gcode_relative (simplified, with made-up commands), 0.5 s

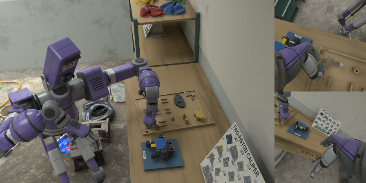R 481 -54 1089, 0 1 -100, 67 74 1, 96, tips 15 -12 123, 21 106 124, 4 106 125, -13 107 122. L 342 404 879, -24 48 -85, -37 76 53, 7, tips 17 -31 106, 18 -63 108, 6 -43 74, -10 -40 66. Base. Camera 1479 -371 2014, -71 43 -55, 56 83 -7

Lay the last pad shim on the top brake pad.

T2 G91 G1 X-5.3 Y10.3 Z-18.0 A0.0 B0.0 C0.5 S7.3
